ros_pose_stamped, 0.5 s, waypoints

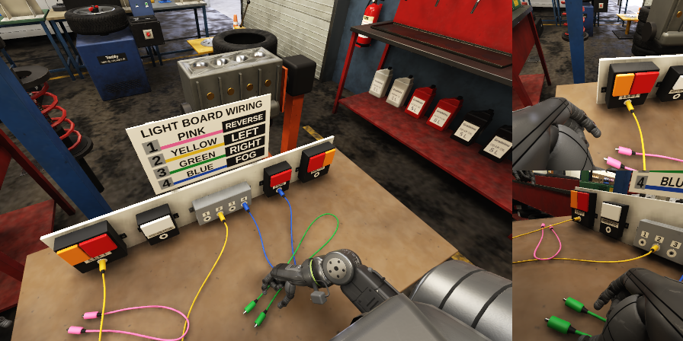R 278 -163 52, -21 50 -84, 92 39 0, 21, tips 12 16 105, 13 63 105, 5 37 62, -8 34 55, -18 33 50. L 420 341 171, -10 -64 -76, -96 -14 24, 26, tips 12 -12 104, 13 -66 106, 5 -36 62, -8 -34 55, -18 -33 50. Base. Head -27 45. Camera 124 -36 693, 63 -32 -70, -46 -89 0
right_pose: {position: {x: 0.2781, y: -0.1632, z: 0.0519}, orientation: {x: -0.529, y: -0.800, z: -0.156, w: 0.236}}
right_gripper: {position: 0.0211}
right_thumb: {thumb_x: 0.0121, thumb_y: 0.0161, thumb_z: 0.1046}
right_index: {index_x: 0.0125, index_y: 0.0630, index_z: 0.1051}
right_middle: {middle_x: 0.0052, middle_y: 0.0365, middle_z: 0.0621}
right_ring: {ring_x: -0.0085, ring_y: 0.0338, ring_z: 0.0555}
right_little: {little_x: -0.0180, little_y: 0.0327, little_z: 0.0502}
left_pose: {position: {x: 0.4203, y: 0.3414, z: 0.1707}, orientation: {x: 0.733, y: -0.586, z: 0.172, w: 0.298}}
left_gripper: {position: 0.0262}
left_thumb: {thumb_x: 0.0124, thumb_y: -0.0124, thumb_z: 0.1042}
left_index: {index_x: 0.0126, index_y: -0.0660, index_z: 0.1057}
left_middle: {middle_x: 0.0051, middle_y: -0.0364, middle_z: 0.0624}
left_ring: {ring_x: -0.0085, ring_y: -0.0339, ring_z: 0.0553}
left_little: {little_x: -0.0176, little_y: -0.0327, little_z: 0.0496}
base: {forward: 0.0000, left: 0.0000, turn_left: 0.000}
head: {pan: -0.472, tilt: 0.779}

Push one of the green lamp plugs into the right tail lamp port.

right_pose: {position: {x: 0.2693, y: -0.1410, z: 0.0121}, orientation: {x: -0.528, y: -0.799, z: -0.159, w: 0.240}}
right_gripper: {position: 0.0099}
right_thumb: {thumb_x: 0.0122, thumb_y: 0.0244, thumb_z: 0.1046}
right_index: {index_x: 0.0126, index_y: 0.0553, index_z: 0.1051}
right_middle: {middle_x: 0.0052, middle_y: 0.0366, middle_z: 0.0615}
right_ring: {ring_x: -0.0086, ring_y: 0.0341, ring_z: 0.0553}
right_little: {little_x: -0.0181, little_y: 0.0327, little_z: 0.0502}
left_pose: {position: {x: 0.4205, y: 0.3410, z: 0.1708}, orientation: {x: 0.734, y: -0.586, z: 0.170, w: 0.298}}
left_gripper: {position: 0.0264}
left_thumb: {thumb_x: 0.0125, thumb_y: -0.0124, thumb_z: 0.1042}
left_index: {index_x: 0.0125, index_y: -0.0667, index_z: 0.1052}
left_middle: {middle_x: 0.0047, middle_y: -0.0369, middle_z: 0.0620}
left_ring: {ring_x: -0.0085, ring_y: -0.0338, ring_z: 0.0553}
left_little: {little_x: -0.0173, little_y: -0.0328, little_z: 0.0497}
base: {forward: -0.0002, left: 0.0003, turn_left: 0.000}
